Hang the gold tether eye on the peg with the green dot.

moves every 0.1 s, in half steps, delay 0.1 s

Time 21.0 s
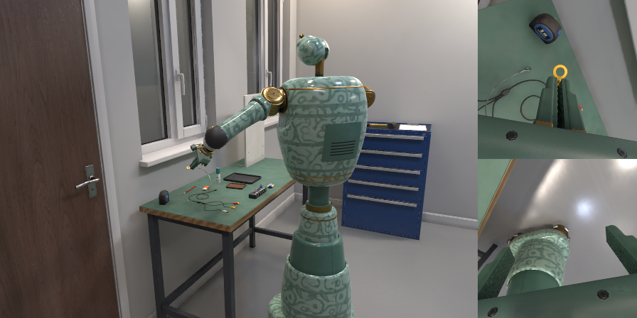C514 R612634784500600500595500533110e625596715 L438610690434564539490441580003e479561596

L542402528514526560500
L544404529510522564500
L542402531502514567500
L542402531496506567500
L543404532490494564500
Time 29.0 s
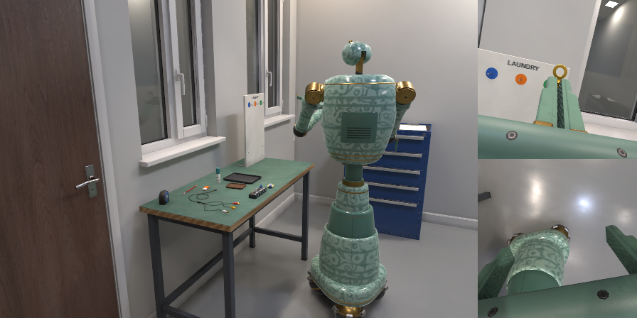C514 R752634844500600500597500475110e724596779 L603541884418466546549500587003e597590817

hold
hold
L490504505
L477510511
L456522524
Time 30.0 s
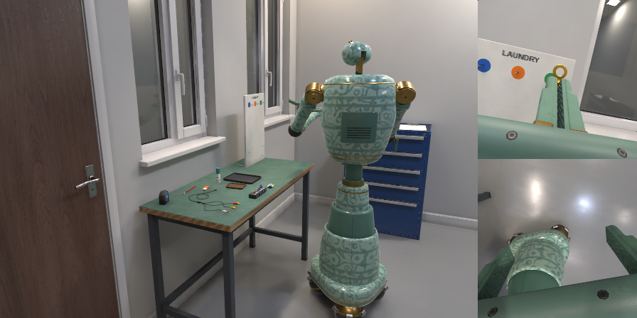C514 R752634844500600500597500475110e724596779 L586550895418465546549500587003e586589815

L426532541
L426530541
L427528541
L431524538e472476510
L448514529
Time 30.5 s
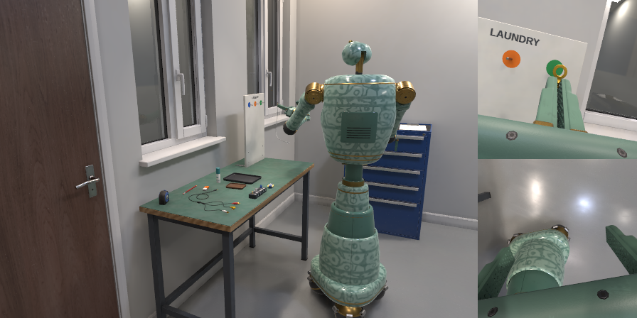C514 R752634844500600500597500475110e724596779 L568558905418465546549500587003e580585816

L467506518
L484502510
L495500503500502500500
hold
hold
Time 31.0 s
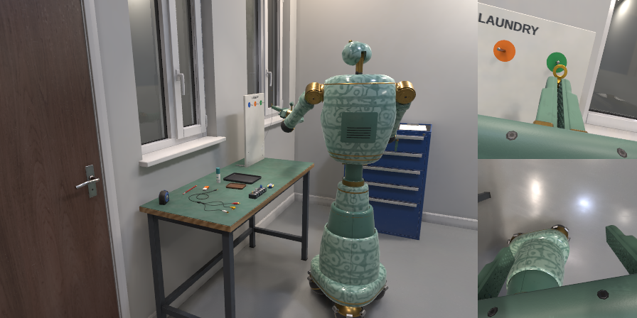C514 R752635844500600500597500475110e724596779 L560560909419466547550500587003e577582817

L501498498
hold
hold
hold
hold
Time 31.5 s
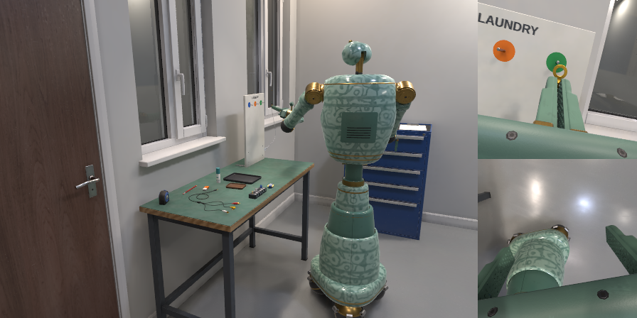C514 R752634844500600500597500475110e724596779 L560560909419466547550500587003e577582817

hold
hold
L492496504
L484492510
L472488514
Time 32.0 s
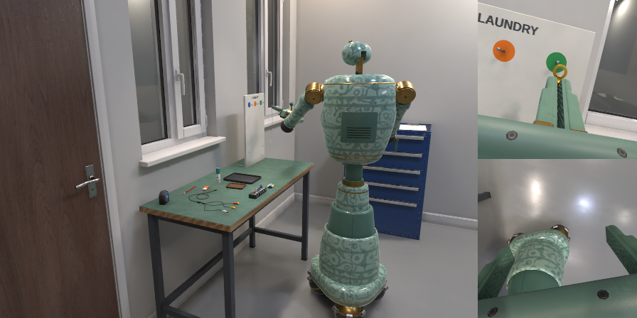C514 R752634844500600500597500475110e724596779 L559560910419466547550500587003e576581818

L467488518501498498500
L462488519
L465492518
L472494514
L482498509
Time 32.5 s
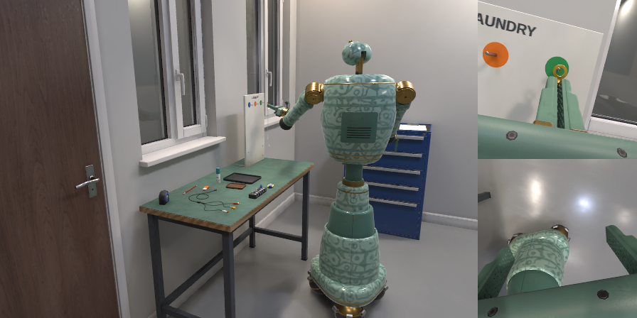C514 R752634844500600500597500475110e724596779 L551558915418466546549499587003e575577821

hold
hold
hold
hold
hold
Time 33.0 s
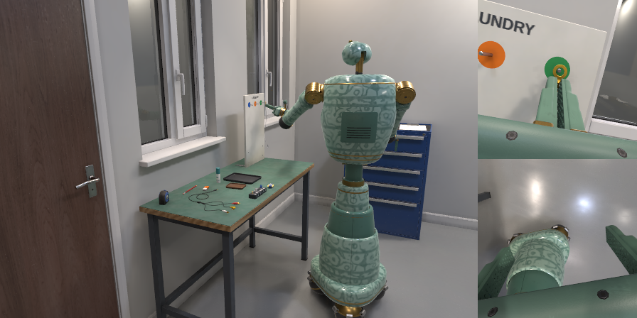C514 R752634844500600500597500475110e724596779 L549558916418466546549499587003e574577821

hold
hold
hold
hold
hold
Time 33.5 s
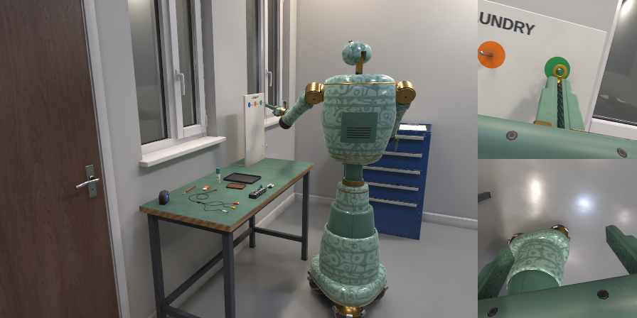C514 R752634844500600500597500475110e724596779 L549558916418466546549499587003e574577821

L496498501
L492496504
L490496505
L491498503
L491500503
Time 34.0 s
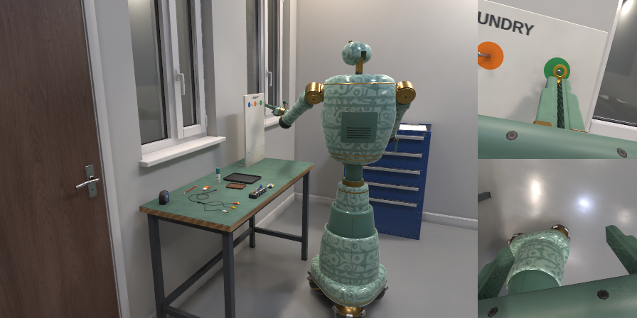C514 R752634844500600500597500475110e724596779 L548557917418466546549499587003e574576822

L491500503
L490498505
L490498505
L490498505
L491500503
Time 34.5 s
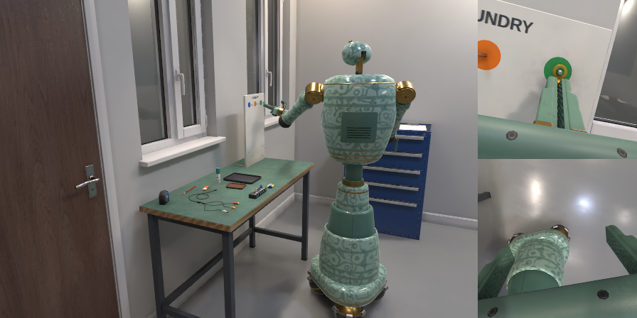C514 R752634844500600500597500475110e724596779 L545557918418466546549500587003e574575822

L489500503
L488500504
L490500505
L491502503
L493500502
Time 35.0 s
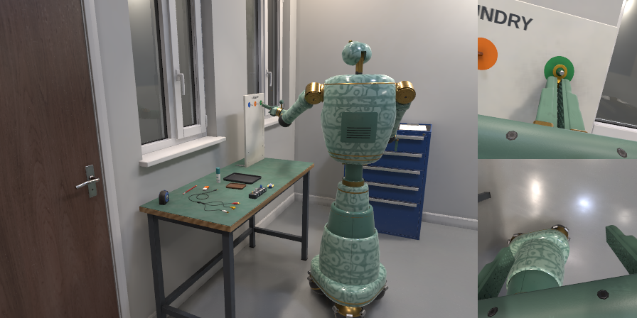C514 R752634844500600500597500475110e724596779 L542558920418466546549499587003e574574823

hold
hold
hold
hold
hold
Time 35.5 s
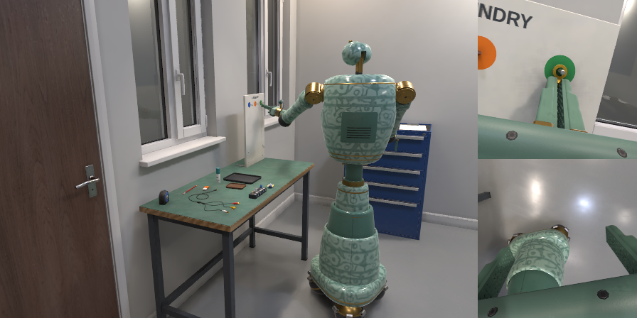C514 R752634844500600500597500475110e724596779 L542558920418466546549499587003e574573824

hold
hold
hold
hold
L500500500500500500519
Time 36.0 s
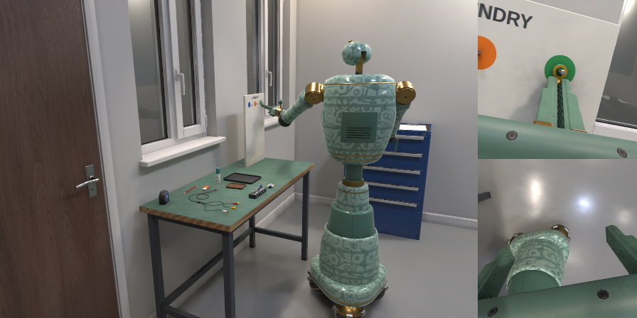C514 R752634844500600500597500475110e724596779 L542558920418466546549499587003e574573824

hold
hold
L501498498
L503498499500500500505
L508498494
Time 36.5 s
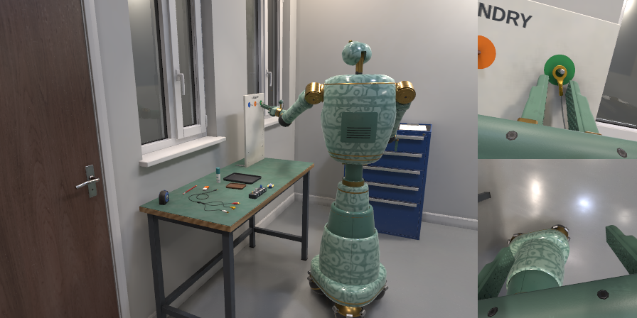C514 R752634844500600500597500475110e724596779 L542558920418466546549500587028e574573824

L516500489500500500508
L533502482
L549506472500500500511
L562510466
L569518462500498500510
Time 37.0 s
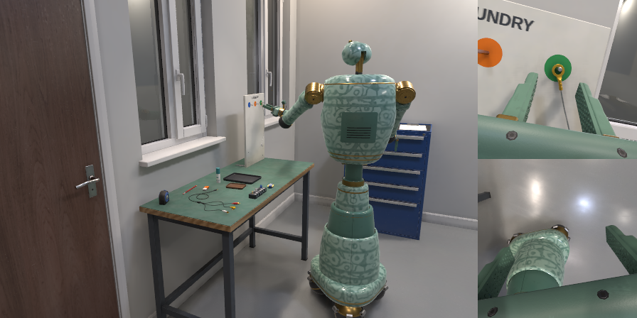C514 R752634844500600500597500475110e724596779 L550559915418467546549500587046e575578820

L567524463
L562526466501500503504
L547522473
L531516483
L513508492500498500500
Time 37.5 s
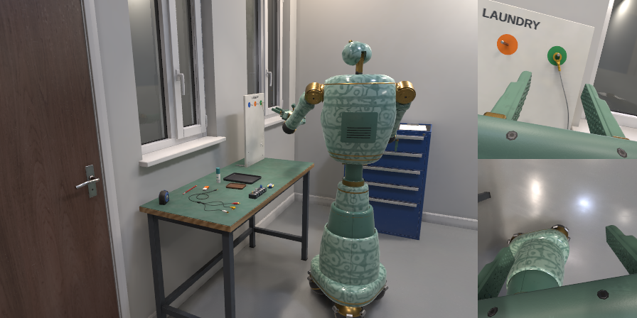C514 R752634844500600500597500475110e724596779 L565564907418466546549500587060e581586816

hold
hold
hold
hold
hold
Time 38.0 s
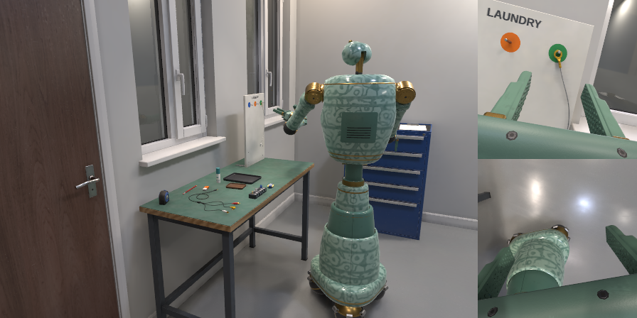C514 R752634844500600500597500475110e724596779 L566565906418466546549500587060e581586816

hold
hold
hold
hold
hold
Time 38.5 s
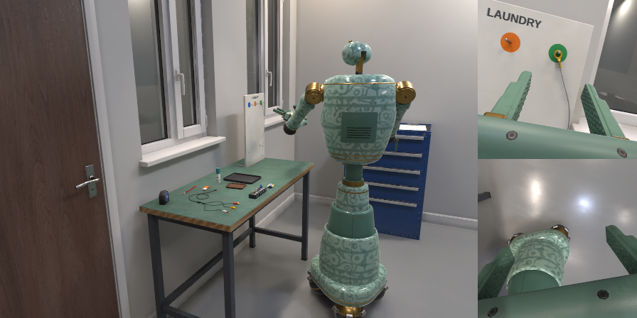C514 R752634844500600500597500475110e724596779 L566565907418466546549500587060e581586816

hold
hold
hold
hold
hold
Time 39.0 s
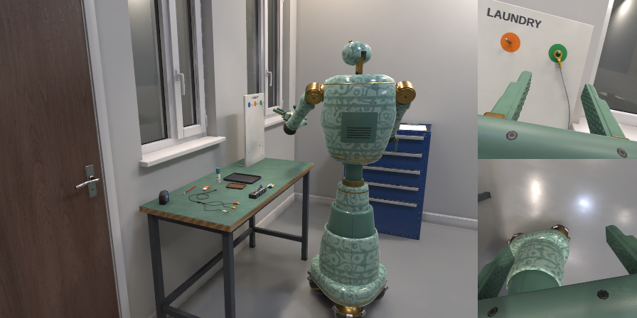C514 R752634844500600500597500475110e724596779 L566565907418466546549500587060e581586816

hold
hold
hold
hold
hold
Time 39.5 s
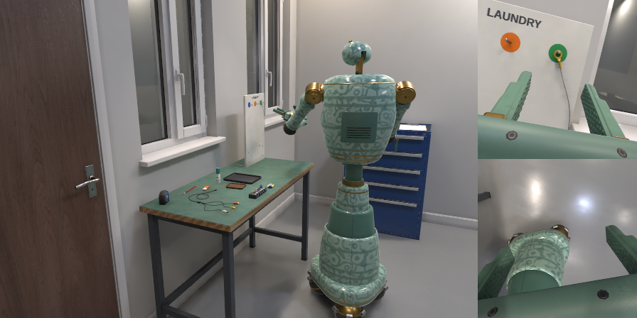C514 R752634844500600500597500475110e724596779 L566565907418466546549500587060e581586816

hold
hold
hold
hold
hold
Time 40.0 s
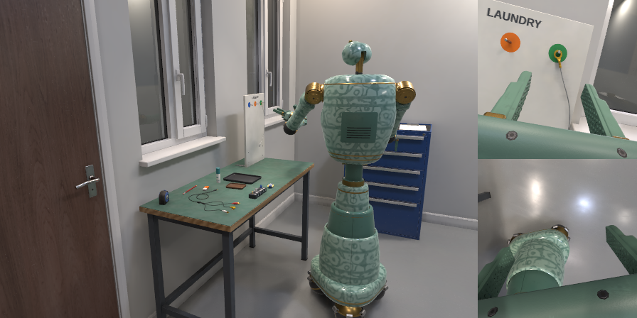C514 R752634844500600500597500475110e724596779 L566565907418466546549500587060e581586816

hold
hold
hold
hold
hold
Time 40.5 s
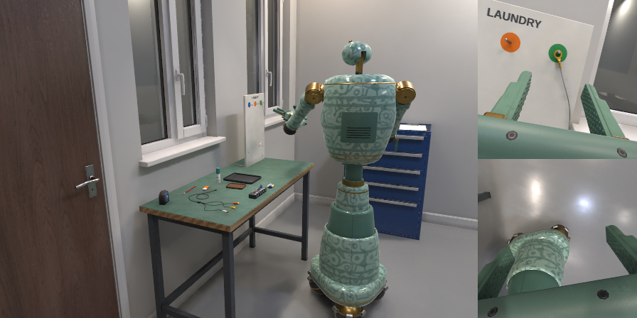C514 R752634844500600500597500475110e724596779 L566565907418466546549500587060e581586816

hold
hold
hold
hold
hold
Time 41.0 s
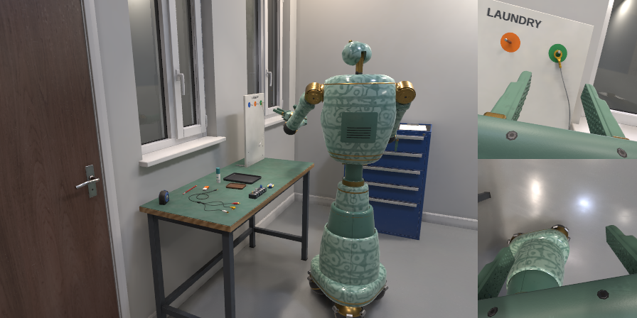C514 R752634844500600500597500475110e724596779 L566565907418466546549500587060e581586816

done
